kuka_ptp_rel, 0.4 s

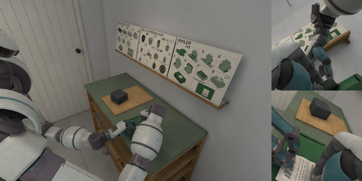R joints 50 30 -31 97 66 -81 -38, 682 -113 91, 1 0 -100, 30 95 0, 0, tips 22 46 153, 25 69 154, 9 55 93. L joints 20 13 -50 111 101 47 -99, 597 -101 103, 86 -9 -50, -50 4 -87, 0, tips 22 -47 153, 30 -64 155, 6 -65 153. Torso joints 517. Base. Camera 220 -685 866, 47 69 -55, 83 -56 -1

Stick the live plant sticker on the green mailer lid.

R: PTP_REL {A1 0.06, A2 -0.01, A3 0.01, A4 -0.11, A5 0.01, A6 0.02, A7 -0.09}
R: SET_index({index_x -0.7, index_y 1.0, index_z 0.3})
L: PTP_REL {A1 0.04, A2 0.00, A3 0.03, A4 0.07, A5 0.08, A6 -0.01, A7 -0.11}
L: GRIP(0.2)
L: SET_thumb({thumb_x -0.8, thumb_y 3.0, thumb_z 1.3})
L: SET_index({index_x 0.3, index_y -1.7, index_z 1.0})
